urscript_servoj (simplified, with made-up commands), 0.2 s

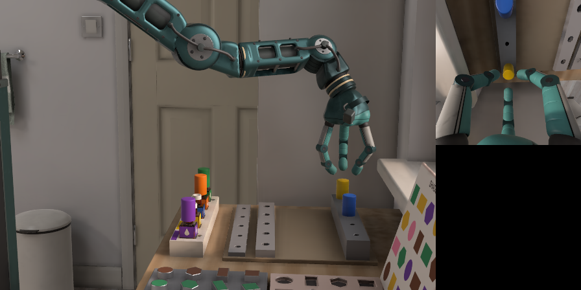R joints -18 46 48 -33 -70 -123, 643 126 114, -1 0 -100, -83 55 0, 37, tips 0 -27 152, 23 13 153, -23 13 153. Torso joints 704. Base. Camera 471 -1232 422, -7 98 -19, 100 7 0
servoj([-0.3153, 0.7970, 0.8335, -0.5674, -1.2171, -2.1527])
rq_move(191)
set_thumb([0.000, -0.027, 0.152])
set_index([0.023, 0.013, 0.153])
set_middle([-0.023, 0.013, 0.153])
set_torso([0.704])
set_base([0.000, 0.000, 0.0000])

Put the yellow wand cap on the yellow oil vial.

servoj([-0.3169, 0.7938, 0.8376, -0.5687, -1.2160, -2.1500])
set_index([0.023, 0.014, 0.153])
set_base([0.000, 0.000, -0.0003])
